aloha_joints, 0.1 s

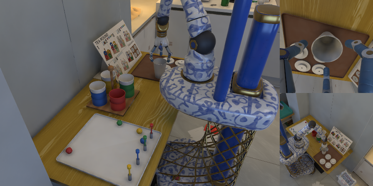R joints 38 31 -8 124 10 25 -38, 327 -267 872, 0 -1 -100, 96 -28 1, 98, tips 0 -57 147, 49 28 147, -49 28 147. Torso joints 571. Base. Camera -36 970 1558, 30 -74 -60, -93 -37 -1
[0.664, 0.549, -0.140, 2.160, 0.171, 0.435, -0.655, 0.69, 0.000, -0.057, 0.147, 0.049, 0.028, 0.147, -0.049, 0.028, 0.147, 0.571, 0.000, 0.000, 0.000]

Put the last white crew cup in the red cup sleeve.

[0.671, 0.603, -0.123, 2.151, 0.183, 0.388, -0.659, 0.69, 0.000, -0.057, 0.147, 0.049, 0.028, 0.147, -0.049, 0.029, 0.147, 0.571, 0.000, 0.000, 0.000]
